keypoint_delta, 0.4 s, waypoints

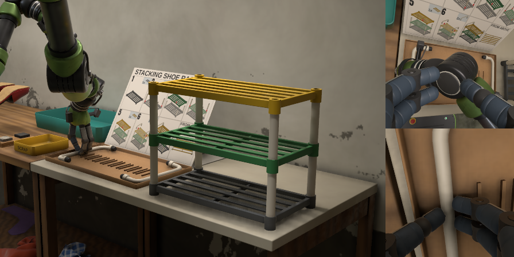R -368 521 1940, 4 100 0, 75 -3 -66, 6, tips 0 -13 144, 12 11 145, -12 11 145. L -381 192 1914, 54 83 13, 68 -35 -64, 21, tips 0 20 146, 12 -19 146, -12 -19 147. Base. Camera 541, 0 22 97, 100 -1 0

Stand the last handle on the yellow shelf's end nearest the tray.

R506472497506500495496500503t500530481i500477488m500477488 L500500501504499496498502502t500500500i500500500m500501499 B500500500
